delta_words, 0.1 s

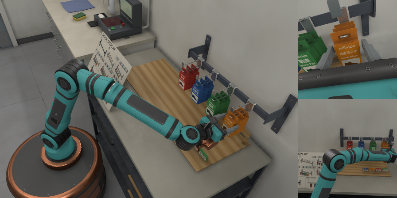R 371 806 718, 88 7 47, 48 0 -88, 69. Base. Camera 1031, 2 69 73, 100 -3 0

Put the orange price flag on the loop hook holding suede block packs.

R left 5 near 2 B500500500
